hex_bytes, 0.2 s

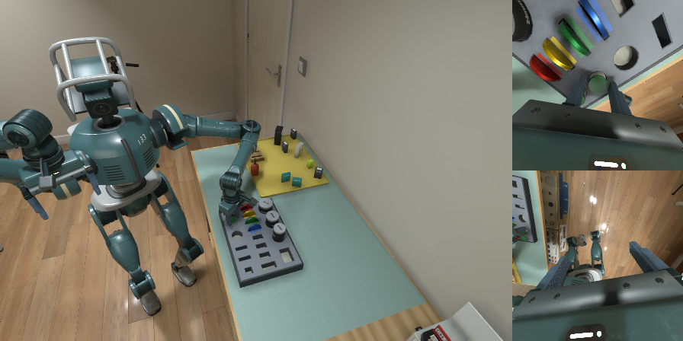R -438 530 477, 0 100 0, -74 0 -68, 110. L -71 918 747, 0 100 0, -56 0 -83, 41. Base. Camera 984, 2 66 75, 100 -2 0

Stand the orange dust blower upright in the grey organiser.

8008008008008008000007BF7516F4800800800A10800800800
